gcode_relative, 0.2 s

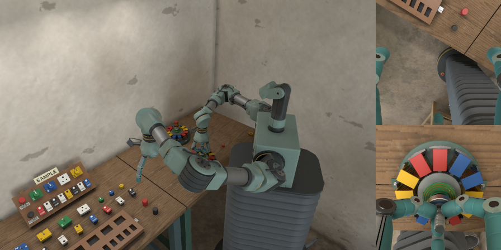R 388 -228 96, 1 0 -100, -86 -52 -1, 8, tips 0 -11 126, 12 6 126, -11 6 126. L 488 263 380, 0 -1 -100, 50 -86 0, 142, tips 0 82 147, 71 -41 147, -71 -41 147. Base. Camera 144 1078 1159, 20 -81 -55, -97 -23 -2

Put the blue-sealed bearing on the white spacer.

T1 G91 G1 X0.0 Y0.0 Z0.0 A0.0 B0.0 C0.0 S0.0
T1 M100 (thumb) 0.0 -4.7 3.8
T1 M100 (index) 5.8 3.8 6.1
T1 M100 (middle) -6.1 3.9 6.3
